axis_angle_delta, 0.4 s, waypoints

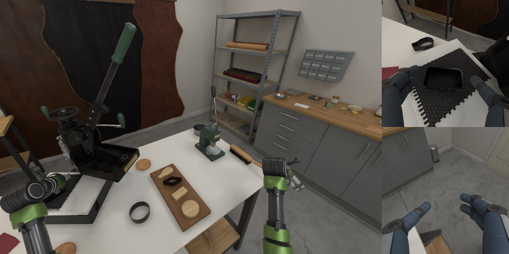R 603 -509 1034, -5 -74 -67, -100 6 0, 55, tips 0 -36 145, 12 36 147, -12 36 146. L 619 571 1039, 45 59 -67, 79 -61 0, 97, tips 0 57 145, 12 -56 146, -12 -56 146. Base. Camera 124 -5 1626, 85 -5 -52, -6 -100 0

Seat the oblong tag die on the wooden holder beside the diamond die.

right thumb: 0.0 0.0 0.0; index: 0.0 0.0 0.0; middle: 0.0 0.0 0.0
left position: 0.1 0.7 -3.2; rotation: 0.06 -0.05 -1.00 0.5; gripper: 8.0; thumb: 0.0 -0.9 0.0; index: 0.0 0.9 0.0; middle: 0.0 0.9 0.0
base: 0.0 0.0 0.0
